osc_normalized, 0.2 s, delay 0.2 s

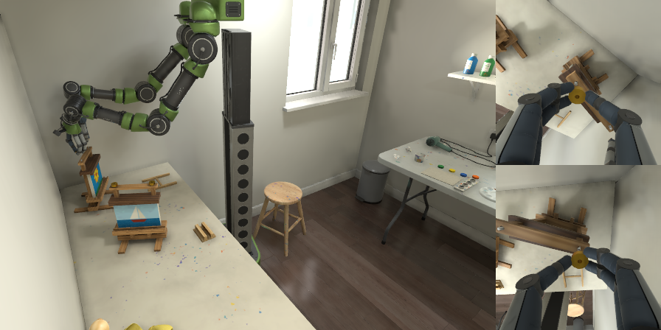R 661 -60 339, -1 0 -100, 30 -95 0, 16, tips 0 -17 145, 12 16 146, -12 16 146. L 673 86 338, 0 0 -100, 72 -70 0, 16, tips 0 17 145, 12 -15 146, -12 -16 146. Base. Camera 284 1533 955, -26 -84 -47, -96 28 1

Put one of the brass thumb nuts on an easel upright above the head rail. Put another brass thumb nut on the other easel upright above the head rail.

[-0.002, 0.002, -0.023, 0.000, 0.000, 0.000, 0.98, 0.000, 0.000, 0.000, 0.000, 0.000, 0.000, 0.000, 0.000, 0.000, -0.003, 0.000, -0.022, 0.000, 0.000, 0.000, 0.99, 0.000, 0.000, 0.000, 0.000, 0.000, 0.000, 0.000, 0.000, 0.000, 0.000, 0.000, 0.000]
